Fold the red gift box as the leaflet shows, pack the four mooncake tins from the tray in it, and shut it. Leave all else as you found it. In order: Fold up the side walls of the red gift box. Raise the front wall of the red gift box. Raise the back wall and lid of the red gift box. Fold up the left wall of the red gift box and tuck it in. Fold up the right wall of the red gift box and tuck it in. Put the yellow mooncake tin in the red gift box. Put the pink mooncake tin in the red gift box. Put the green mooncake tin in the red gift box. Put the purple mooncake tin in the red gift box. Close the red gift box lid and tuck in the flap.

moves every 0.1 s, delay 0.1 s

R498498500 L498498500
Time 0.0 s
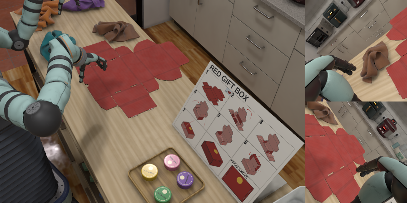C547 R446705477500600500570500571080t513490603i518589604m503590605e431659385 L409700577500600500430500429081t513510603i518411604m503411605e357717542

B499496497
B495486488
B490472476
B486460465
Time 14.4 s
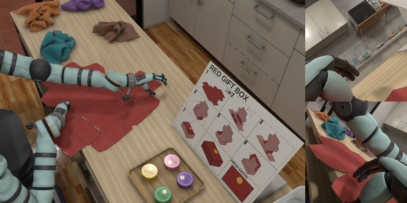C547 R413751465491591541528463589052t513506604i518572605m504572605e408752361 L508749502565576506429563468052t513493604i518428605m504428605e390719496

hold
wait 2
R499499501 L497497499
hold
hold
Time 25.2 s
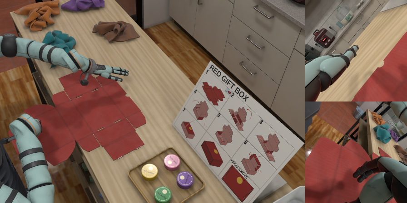C547 R395747435500600500486499599053t512506604i518572605m504572605e421723346 L456744505516598507411517459026t553417565i522382585m503375590e358706518

Lt501503502i498543506m501542511
Lt503504503i498539499m501546504
Lt504504503i499525493m500536495
hold
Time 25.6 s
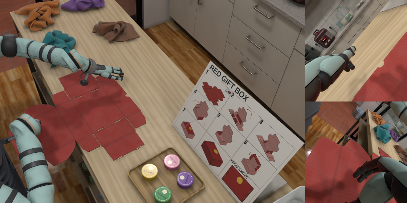C547 R395747435500600500486499599053t512506604i518572605m504572605e421723346 L456744505516598507411517459000t551417565i520422593m504411600e358706518

hold
Lt501501500
R499500500 L501502500m500501499
R499505500 L510511503
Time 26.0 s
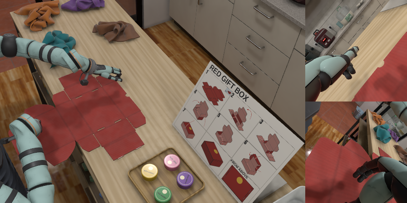C547 R395747435500600500486499599053t512506604i518572605m504572605e421723346 L456744505516598507411517459000t554419567i519432588m504429594e358706518

R499509500 L518518506
R500510500 L520521507
R500511500 L517519506
R499513500 L509510503
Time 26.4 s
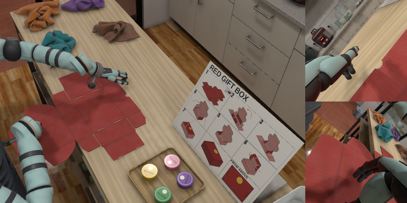C547 R395750436500600500486500599053t512506604i518572605m504572605e419725345 L463752507515599507411517459000t554420567i519432588m504429593e363706512

R498515500
R498516500
R499514500
R499507500
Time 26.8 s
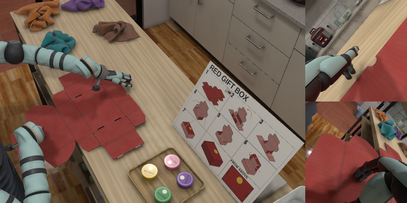C547 R395757436500600500486500599053t512506604i518572605m504572605e416729343 L466755507516598507411517459000t554420567i519432588m504429593e365706509

R499502500
hold
hold
L493497495
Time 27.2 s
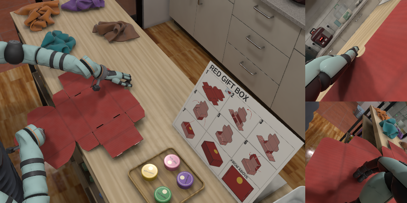C547 R395760436500600501486499599053t512506604i518572605m504572605e415730342 L466755507516598507411517459000t554420567i519432588m504429593e365706509

L486495491
L484494491
R499495500 L485495491
R501478501 L490496494
